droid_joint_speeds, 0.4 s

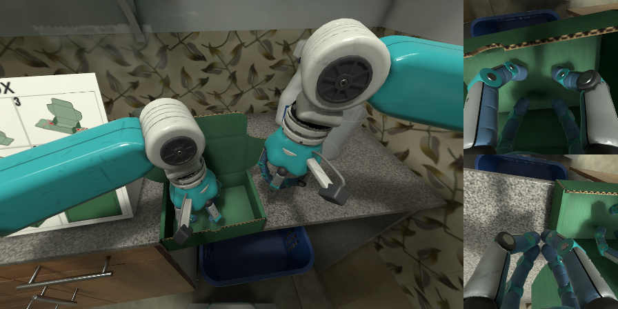R joints 42 28 -63 108 48 -91 16, 358 -85 110, 7 9 -99, 48 87 11, 7, tips 0 -10 123, 10 0 127, 0 10 123, -10 0 123. L joints 27 15 -55 96 30 -92 20, 341 63 34, 5 -6 -100, -72 69 -8, 40, tips 0 26 125, 28 0 124, 0 -28 123, -28 0 123. Torso joints 646. Base. Head 0 45. Camera 157 0 382, 71 0 -71, 0 -100 0

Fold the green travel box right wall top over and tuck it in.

[-0.01, 0.00, 0.00, 0.02, -0.01, -0.01, 0.01, 0.94, 0.000, 0.000, 0.000, 0.000, 0.000, 0.000, 0.000, 0.000, 0.000, 0.000, 0.000, 0.000, 0.00, 0.00, 0.00, 0.00, 0.00, 0.00, 0.00, 0.68, 0.000, 0.000, 0.000, 0.000, 0.000, 0.000, 0.000, 0.000, 0.000, 0.000, 0.000, 0.000, 0.000, 0.000, 0.000, 0.000, 0.00, 0.00]
